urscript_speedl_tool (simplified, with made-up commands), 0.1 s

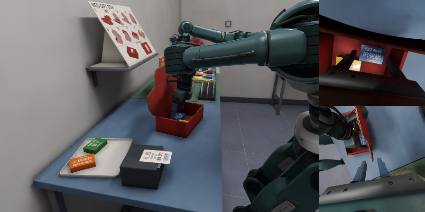R 95 228 1034, -16 94 -30, -87 1 49, 32. L 71 398 902, -22 97 12, 49 0 87, 86. Base. Camera 453, -2 38 92, 100 4 0

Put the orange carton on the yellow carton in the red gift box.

right: speedl(in_tool([0.000, 0.000, 0.000, 0.00, 0.00, 0.00]), a=5)
right: rq_move(181)
left: speedl(in_tool([0.030, -0.099, -0.209, 0.00, 0.00, 0.00]), a=5)
left: rq_move(55)
set_base([0.000, 0.000, 0.00])
